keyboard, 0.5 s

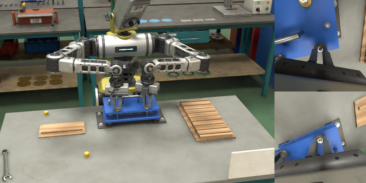R -93 895 1589, 0 100 0, -100 0 2, 16. L 54 895 1615, 0 100 0, 95 0 -32, 16. Base. Camera 1002, 0 45 89, 100 -1 0

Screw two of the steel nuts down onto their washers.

R> z10 L> z15
